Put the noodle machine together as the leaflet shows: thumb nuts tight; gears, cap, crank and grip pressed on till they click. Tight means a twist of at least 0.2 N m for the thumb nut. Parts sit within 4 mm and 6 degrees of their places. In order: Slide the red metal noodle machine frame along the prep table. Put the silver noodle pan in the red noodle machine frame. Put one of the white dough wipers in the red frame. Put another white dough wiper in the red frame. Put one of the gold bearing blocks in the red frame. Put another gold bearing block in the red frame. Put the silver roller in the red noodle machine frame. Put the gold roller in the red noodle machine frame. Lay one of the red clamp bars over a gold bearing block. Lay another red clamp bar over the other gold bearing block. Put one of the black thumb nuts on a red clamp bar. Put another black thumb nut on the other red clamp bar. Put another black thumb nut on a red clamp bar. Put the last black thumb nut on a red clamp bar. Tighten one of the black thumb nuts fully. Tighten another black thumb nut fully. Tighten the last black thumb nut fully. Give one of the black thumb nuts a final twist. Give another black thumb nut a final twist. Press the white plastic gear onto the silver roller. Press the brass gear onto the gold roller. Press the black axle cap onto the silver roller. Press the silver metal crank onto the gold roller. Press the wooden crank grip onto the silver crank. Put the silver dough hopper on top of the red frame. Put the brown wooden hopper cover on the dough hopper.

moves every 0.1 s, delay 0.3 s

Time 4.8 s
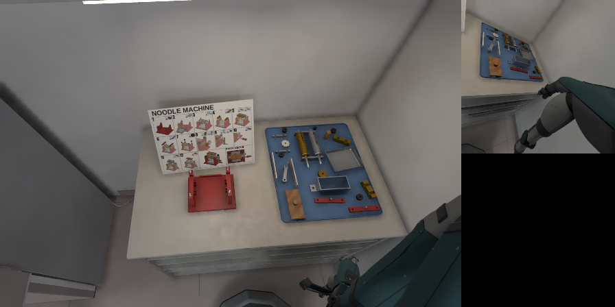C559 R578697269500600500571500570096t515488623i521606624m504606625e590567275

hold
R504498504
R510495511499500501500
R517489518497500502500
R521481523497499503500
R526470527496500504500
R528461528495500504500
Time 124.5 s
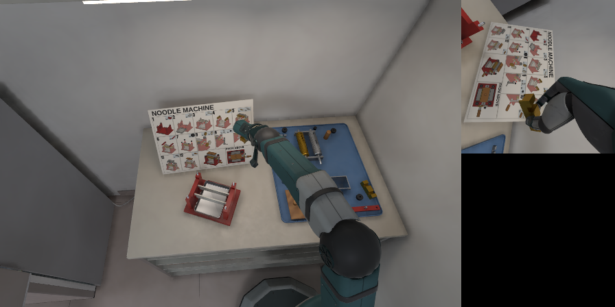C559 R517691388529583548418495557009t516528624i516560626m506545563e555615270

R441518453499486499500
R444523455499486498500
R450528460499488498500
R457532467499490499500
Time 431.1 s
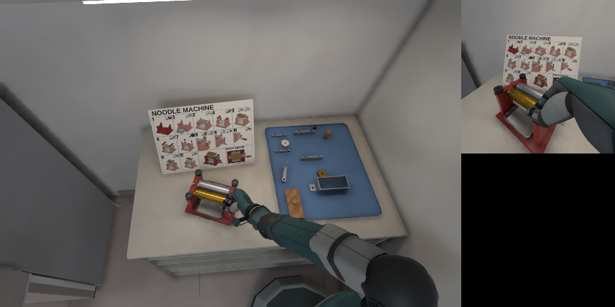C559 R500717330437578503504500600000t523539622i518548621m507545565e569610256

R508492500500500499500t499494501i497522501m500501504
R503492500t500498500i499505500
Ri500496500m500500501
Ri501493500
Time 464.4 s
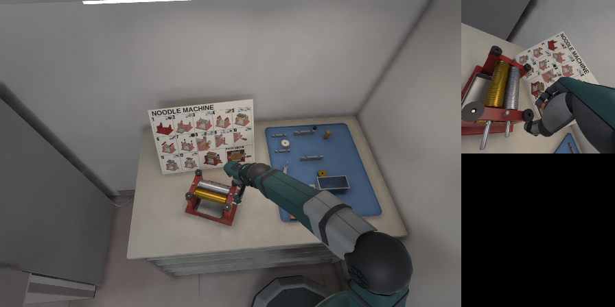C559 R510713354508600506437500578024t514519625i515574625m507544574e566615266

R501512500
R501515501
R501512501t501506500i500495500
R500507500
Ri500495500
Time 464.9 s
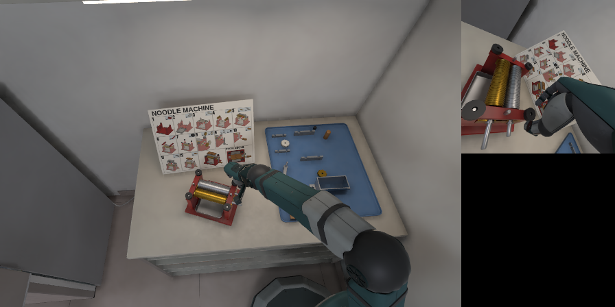C559 R510716354508600506438500578024t514519625i515574625m507544574e565616268

Rt500505500i500495500
R500500500t500505500i500495500
Rt500505500i500495500
Rt500500499
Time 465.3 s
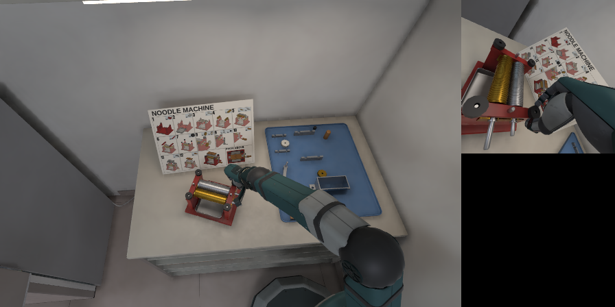C559 R510719354508600506438500578016t515525625i515569625m507544574e565616269

Rt500509497i501490497m500500499
Rt501519494i503481494m500500497
Rt502527491i504475490
Rm500500497
Ri505475490m500500497
R500500500500502501500m500500497
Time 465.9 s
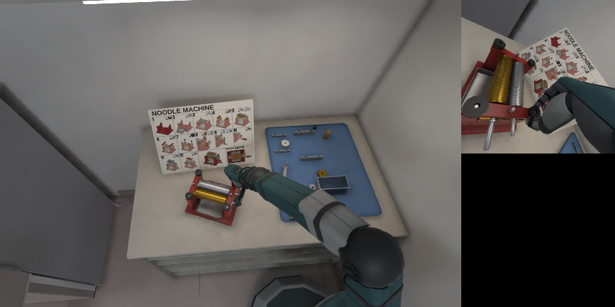C559 R510719354508600506438500578009t516529624i515564625m507544571e565616269

R501500501497510506500i504475490m500500497
R501500502493518511500
R503500502492523514500t503525491m500500497
R505500502493524516500
R506500502494525517500t509525491i502477491m500500497
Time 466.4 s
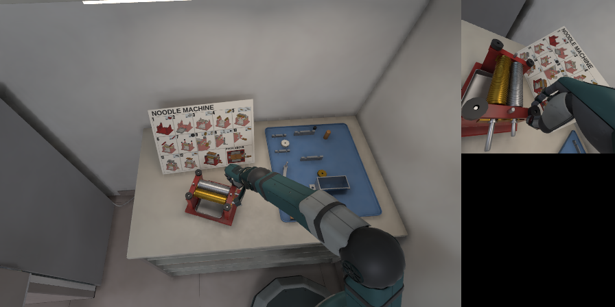C559 R510719354500600501449499586009t513530624i518563625m507544568e565616269

R508500502495525519500
R509501501496525520500t512525491m500501498
R507502500498525522500
R506503498500525526500
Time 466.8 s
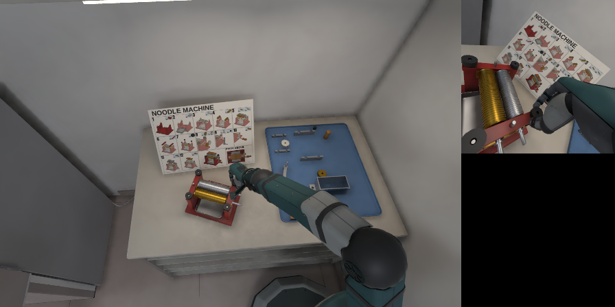C559 R510719354479598495476499597008t509530624i515563625m507544565e567615268

R507503498502523528500t514525491
R506504499502515519500
Rt519522493m500500499
hold
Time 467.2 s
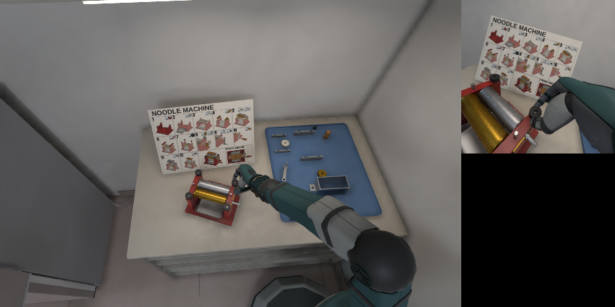C559 R511719354447585506511499599007t506532622i515565626m507545563e568614267

hold
R498502502t511516495i503480493
Rt504506499i501493499
Rt499499500i500501500
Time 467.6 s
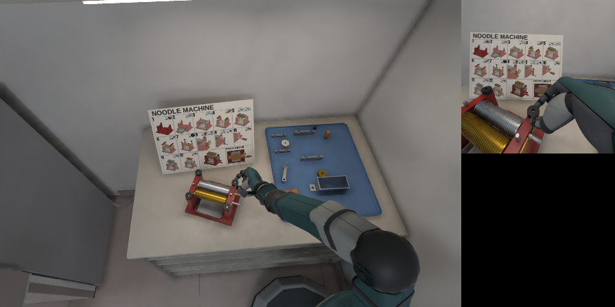C559 R512719354439578512520500598007t510533623i515565626m507545562e569614267

R497502502500498498500t500497500i500503500
R495501503499487483500t501495500i500505499
R493500504498474469500t504488501i500508499m500499505
R493499504501468466500t507487502m500499506
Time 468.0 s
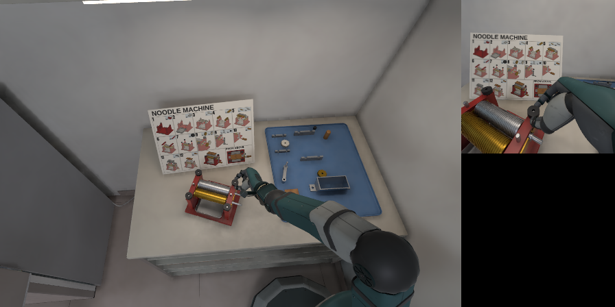C559 R512719354439579512519500598009t508532622i515567626m507545562e569614267

R495498501504466469500t507488502i500503500m499500506
R496498500507466473500t504495501m499500506
R496499499509467476500t501500500m500500506
R496500498510469480500t499503500m500500502
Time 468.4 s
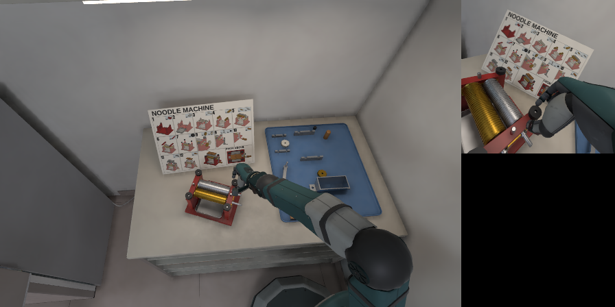C559 R511719354478597496477499597025t515519624i515574625m507544568e567615268

R496499497511472483500t499506500i500495500m500500503
R497499498507482490500
Rt500505500i500495500
Rt500504500i500495500
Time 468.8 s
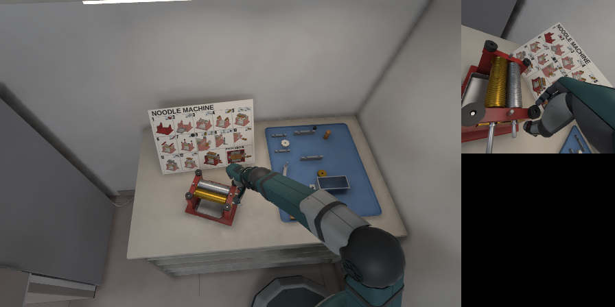C559 R511719354508599507437499578023t515520624i515573625m506544572e565616268

Rt500504500i500495500
R500500499500500500500t500504500i500495500
Rt500504500i500495500
R500500500t500504499i501496499
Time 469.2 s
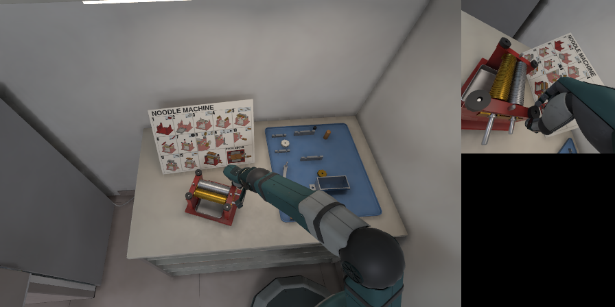C559 R510719354511599510433500574015t515525624i515567625m506543574e565616268

Rt501513497i502486496m500500497
Rt502522493i504478492
Rt502525491i504475490m500500497
Rt502526491i504474490m500500497
R500500500499502501500t502522493i504477492m500500497
R501500501495512507500t501514496i503485496m500500497
R503500502491522513500t500511497i502488497m500500497
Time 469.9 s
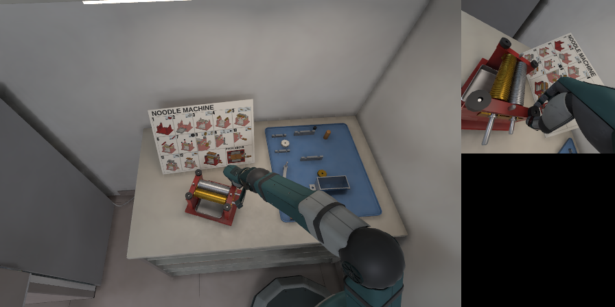C559 R510719354511599510432500574010t516529624i515564625m506544571e565616268

R504500502490527517500m500500497
R503500501491527517500t502511497m500500497
R503500501495517511500t504512497m500500497
R502500501498507504500t506514496i502485495m500500497
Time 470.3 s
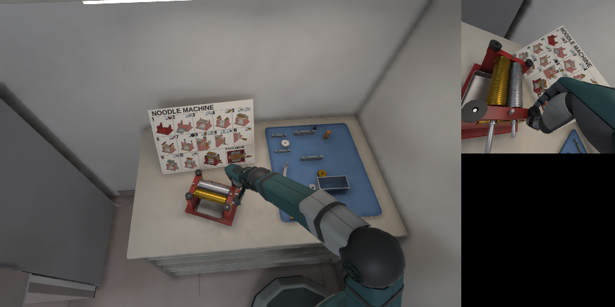C559 R510719354499600500449499586010t514529624i516564626m506544568e566616269

Rt507517495i502483494m500501498
Rt507519494i502481493
R501500500t508522493i503479492m500501499
Rt508524492i504477491
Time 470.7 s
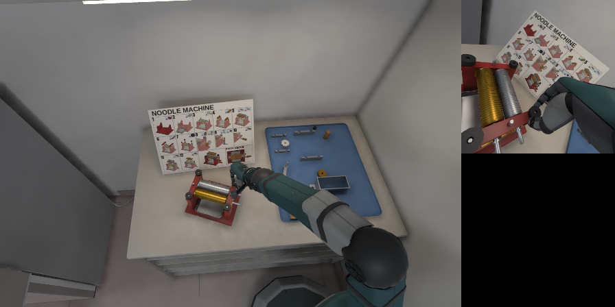C559 R510719354486599495468500595009t512529624i516564625m507544564e566616269

R502500500499505504500t508525491i504476490
R503500500498515511500
R505501500497522518500
R506501499497524521500
R506502499499524524500t512524492
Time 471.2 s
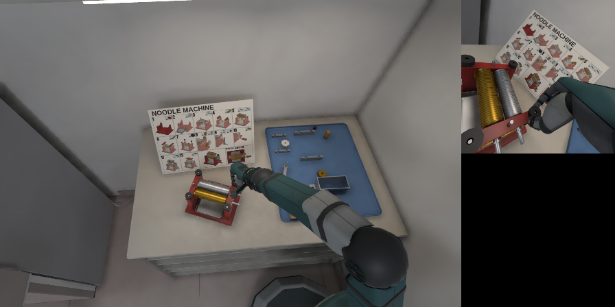C559 R510719354482598495473499596009t512530624i515563625m507545563e567615268

R507503498501525528500
R507504498502519524500t515523492i504476491
R505504499501510513500t517522492
hold
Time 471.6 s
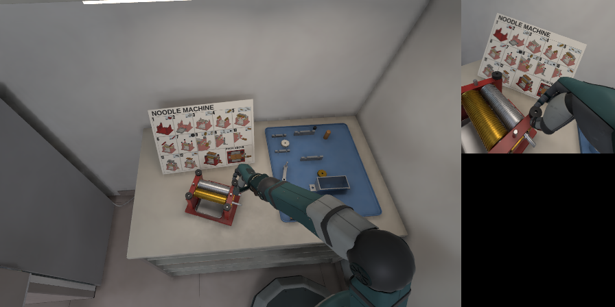C559 R511719354451587504507499600008t507531623i515564625m507545563e568614267

Rt519520494
R500502502i505472489
Rt507510498i502486496
R497501502t498500499i500501500
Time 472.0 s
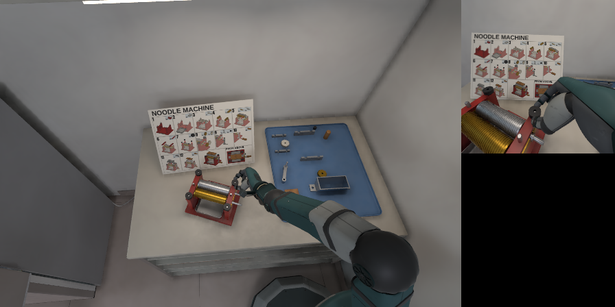C559 R512719354439578512520500598007t510533622i515565626m507545563e569614267

Rt498498499i500503500
Rt499496500i500505500
R496501503500492490500t502490501i500508499m500500502
R494500504499477472500t506487502m500499507
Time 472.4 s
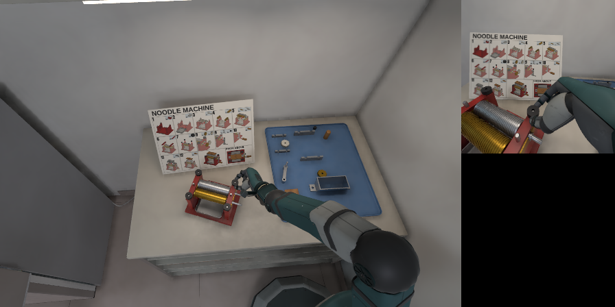C559 R512719354439578512520500598009t509532622i515567626m507545563e568614267

R493499504500466462500t508486503i500503500m500498507
R493498502503462464500t508488502m500499508
R494497500507462469500m500500505
R496498499511462473500t500501500m500500504
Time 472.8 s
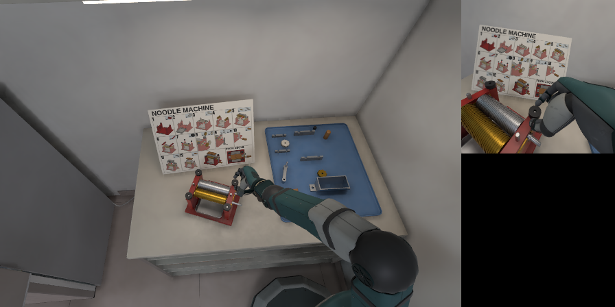C559 R511719354459591501499498600021t512523623i515575625m507544567e567615268

R497500499510470480500t498507500i500494500
R497500499505484490500t498506500
Rt499505500i500493500
Rt499505500i500493500
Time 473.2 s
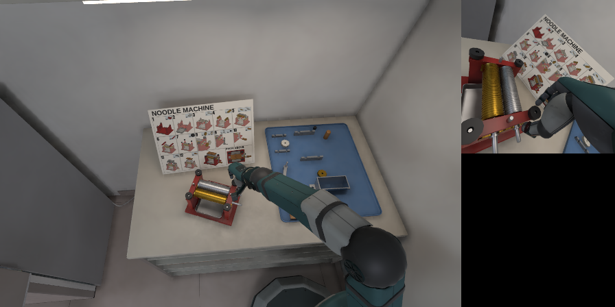C559 R511719354501600502447499585027t517516624i515574626m507543573e565616269

Rt500504500i501493500
Rt500504500i501493500
Rt500505500i500498499
R500500499t500505500
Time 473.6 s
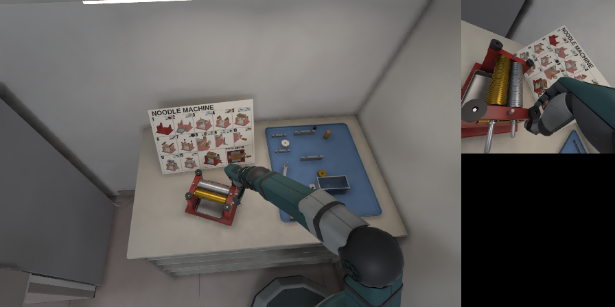C559 R510719354506600504440500580016t515523624i515566626m507543574e565616269

Rt500507498i501489497
Rt502520493i505474491m500500497
Rt504532486i508462482
Rt504536484i507460479m500500497
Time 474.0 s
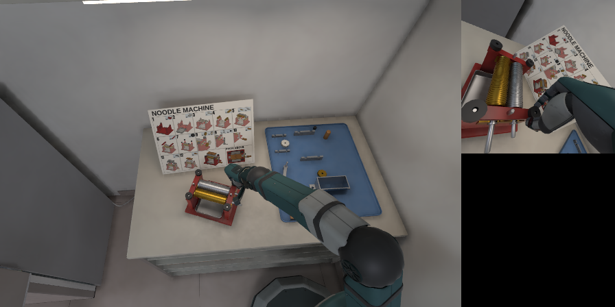C559 R510719354506600504440500580012t515527625i515565626m507543574e565616269

Rm500500497
Rm500500497
R503499501499505503500i507463480m500500497
R504499501495515509500m500500497
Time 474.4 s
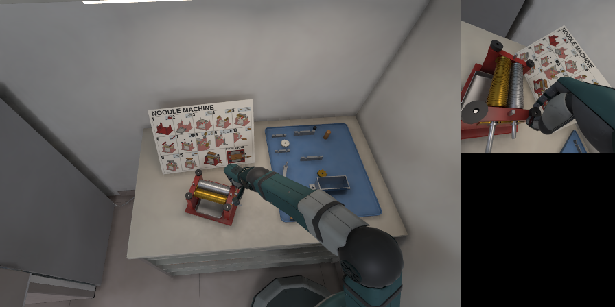C559 R510719354506600504440500580009t514528624i516561626m507543570e565616269

R505499502493522514500
R506500502492524516500t508535485m500500497
R507500502493525517500
R508500501494525518500
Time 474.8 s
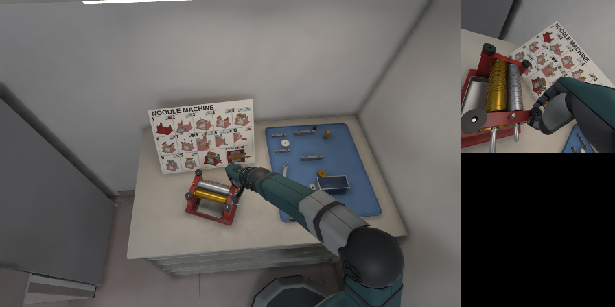C559 R509719354492600498459499591008t511529623i516561626m507543567e565616269

R509500500496524520500t512535484m500501498
R509501500498524521500
R510502500500523523500t516534485
R511503500501523526500t513532486m500501499
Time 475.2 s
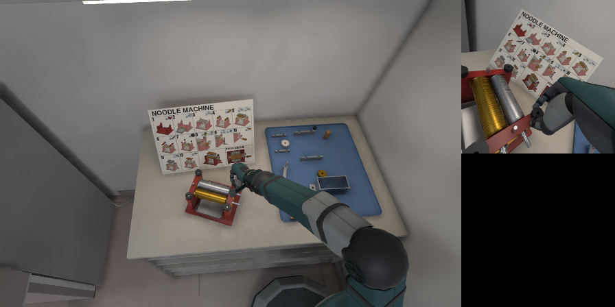C559 R509719354465594498491499600006t506531622i517560626m507544564e567615268

R511504500502518522500
R508504500502510513500t515529488i506461478
hold
hold
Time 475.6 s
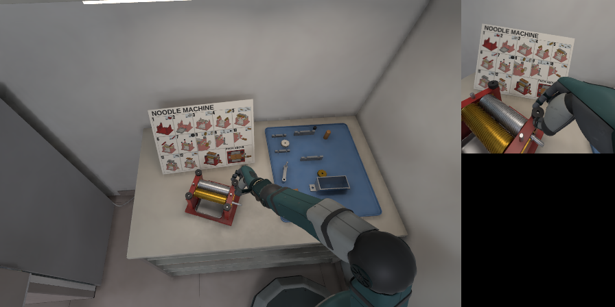C559 R510718354440579511518500598005t503533621i517562627m507545563e568614267

R503502500t512522493i503469485
R501500500500500501500t504508499i500489497
R505499500501501501500t500499500i499501500
R509497501t500496500i499503500
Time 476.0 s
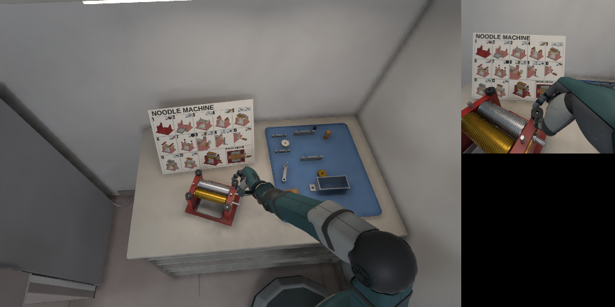C559 R510718354439579511519501598005t502534620i518563627m507545563e568614267

R510492501t500495500i500504499
R508488500501501500500t507485502i500512498m500499505
R505491499t510489503i499510498m500498507
R502497500t510493503i498506499m500498507
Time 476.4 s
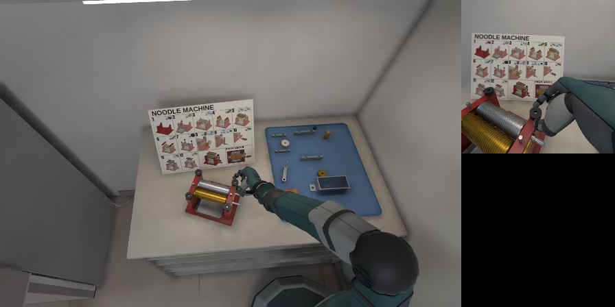C559 R512716354439578512520500598012t502529621i517567626m507545563e569614265

Rt507499502i499500500m500500506
Rt504500501i499498500m500500505
R499500501501499499500
R491496504502493493500
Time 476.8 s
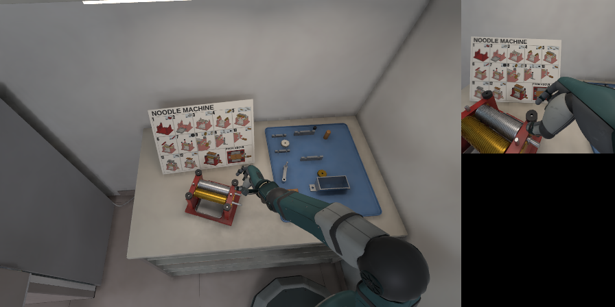C559 R513714354439578513520500598024t512520624i516575625m507543571e570613264

R482492508503486486500t501500500
R472489512503481482500
R464488514504478480500
R455487516505473478500
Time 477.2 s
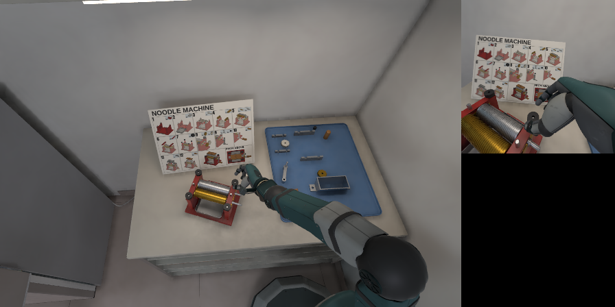C559 R508713356449585508507495600024t515520624i515574625m507543574e569613264

R448487516506470477500
R446490515506469477500
R449494512506470479500
R457502508506473482500
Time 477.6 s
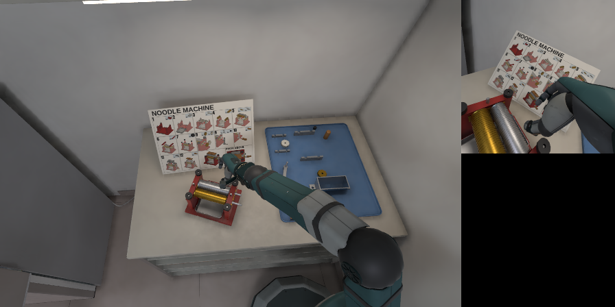C559 R491708362478597500466492594024t515520624i515574625m507543574e561618271

R466509505506477485500
R479514503504484490500
R491514501502492495500
R498509500501497498500
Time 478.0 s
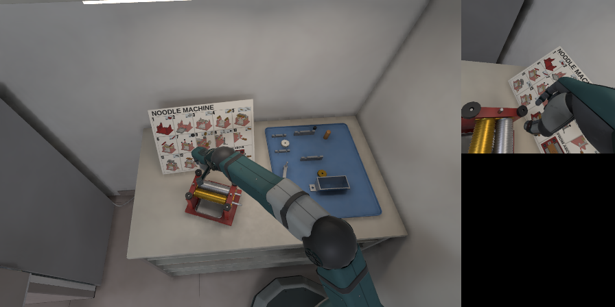C559 R476709366501600503435498576024t515520624i515574625m507543574e550629279

R499503499
hold
hold
R500506500
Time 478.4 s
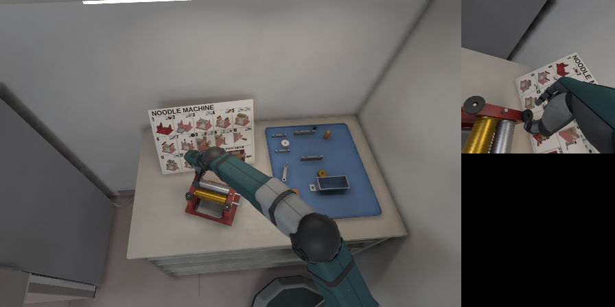C559 R474713366505600505429500571024t515520624i515574625m507543574e547632281

R501512500500501501500
R501515500
R501513500t500505500i500496500
R500508500
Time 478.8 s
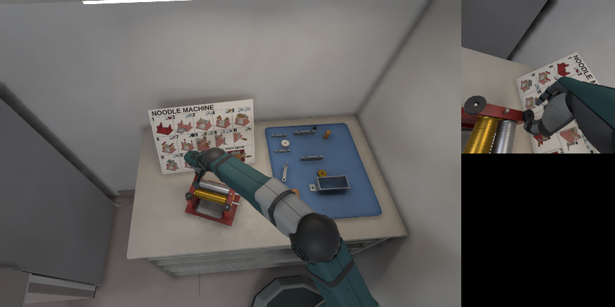C559 R474716366505600505430500571024t515520624i515574625m507543574e547632281

Rt500505500i500496500
Rt500504500i500496500
Rt500504500i500496500
Rt500501500i500496500
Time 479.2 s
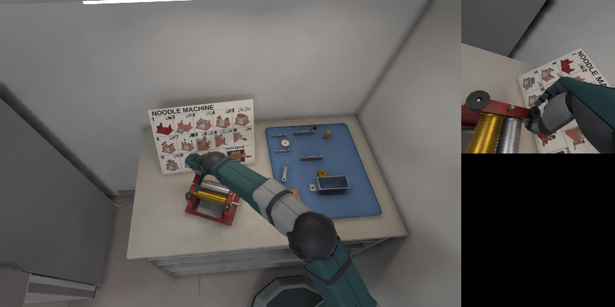C559 R474719366505600505430500571017t515525624i515570625m507543574e547633282

Rt500499500i500496500
Ri500496500
Ri500496500
Ri500496500
Rt501508498i501494498
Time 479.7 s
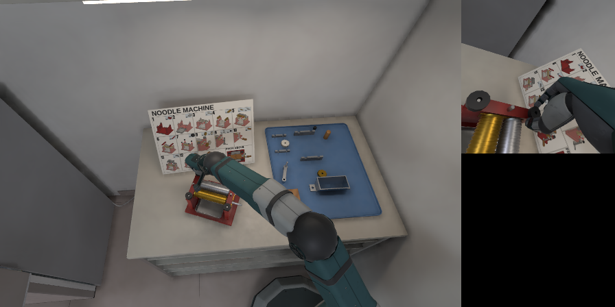C559 R474719366504600505430499571014t515524625i515564625m507543574e547633282

Rt502523494i503481493m500500498
Rt504535486i506469485m500500497
Rt504537484i507466482m500500497
Rt503537484i507465482m500500497
Rt503536484m500500497
R500499500499501501500m500500497
R500499500496509505500m500500497
R501499501492517510500
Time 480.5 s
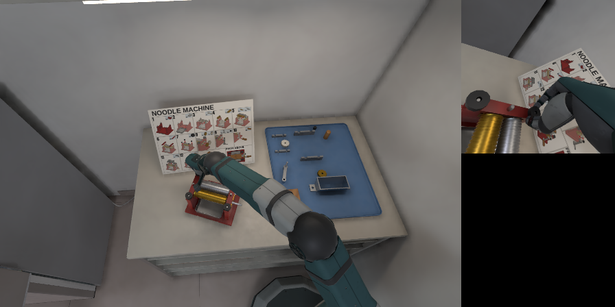C559 R474719366504600505430499572009t517528624i515562625m507543570e547633282

R502499501491522513500t503536484m500500497
R503500501491523514500
R504500501492523516500t507536484m500500497
R505500501493523517500
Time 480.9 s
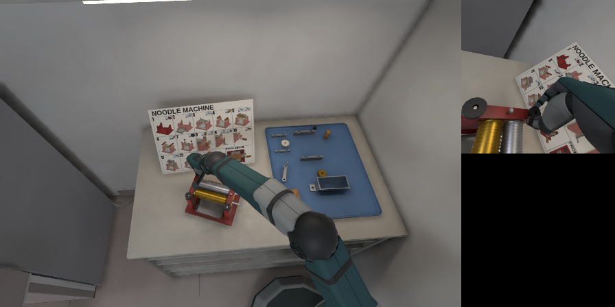C559 R474719366495600498443499582009t514528624i516562625m507544567e548633282

R505501500494523519500
R506501500495523522500t513535485m500501499
R506502499497523526500
R507503499499521527500t517533485i505467482
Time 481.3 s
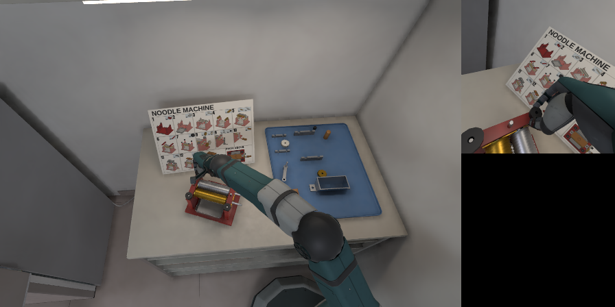C559 R474719366467594492477500597007t506530623i517561625m507544564e550630281

R505503499500514518500t519533486
R503503501500506508500t521531487i505465482
R503503502
Rt523529488i505464481
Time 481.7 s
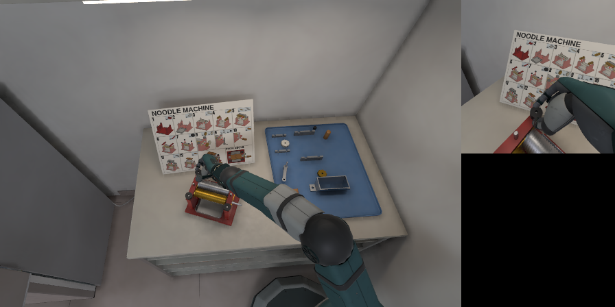C559 R475718365439579502503500600005t504534621i518563626m507545563e552627279

Rt516522492i503471486
R501501502t506507499i500489497
R501500501t500499500i500501500
R503498502t501496501i501503500
R506496503t501494501i501504500
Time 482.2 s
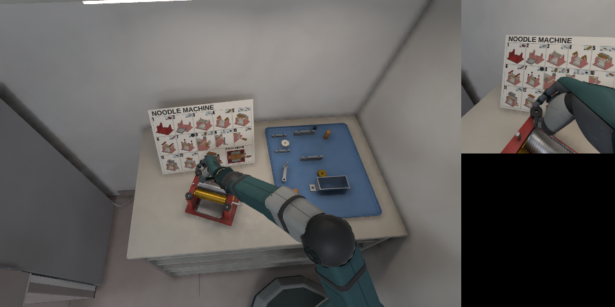C559 R475718365436577503505501600005t503535621i517565626m507545563e552627278

R507491503t507486502i499509499m500499505
R507489501t511487503i498508499m499499506
R504492500t510491502i498504499m499500507
Rt506497502m499500506
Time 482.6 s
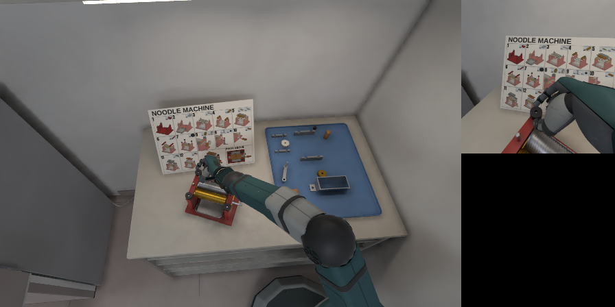C559 R476717366436577504506500600011t503530621i518569626m507545563e553626278

Ri499499500m500500505
Rt501501500
R500499499501498498500t501501500m500500502
R495496494503491491500
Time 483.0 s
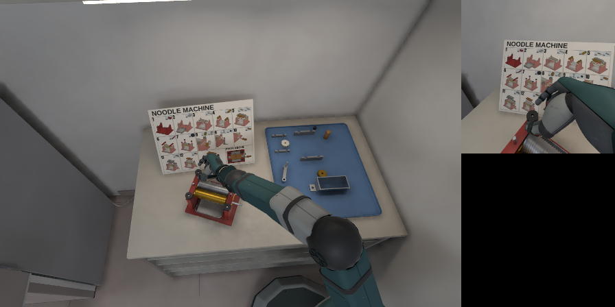C559 R477714366436577504506500600025t514519624i516575625m506544572e554625277

R490493487506483483500
R485490478508476477500
R482487471509471475500
R481487466510468474500
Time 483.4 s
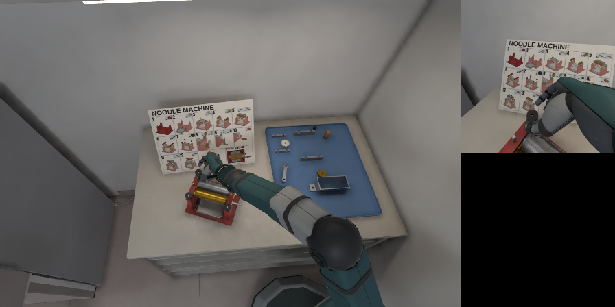C559 R476714364443582502498496600024t515520624i515574625m506543574e554624276

R481490464510466474500
R482497466510465475500
R484503470509467478500
R490509480506476485500
